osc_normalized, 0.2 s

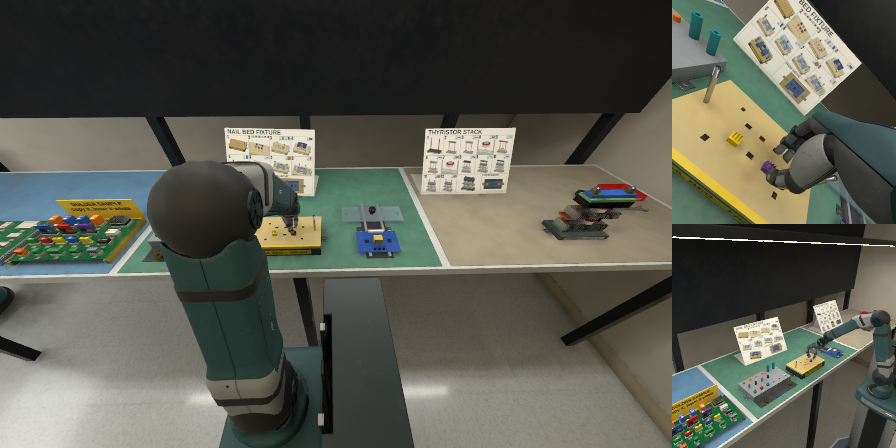R 78 -496 91, 0 0 -100, 1 -100 0, 24, tips 15 27 124, 21 66 125, 4 66 125. Base. Head -92 43. Camera -62 90 648, -2 -73 -68, -100 3 0

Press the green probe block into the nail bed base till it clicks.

[-0.004, -0.028, 0.194, 0.000, 0.000, 0.000, 0.49, 0.000, 0.000, 0.000, 0.000, 0.000, 0.000, 0.000, 0.000, 0.000, 0.000, 0.000, 0.000, 0.000, 0.000]
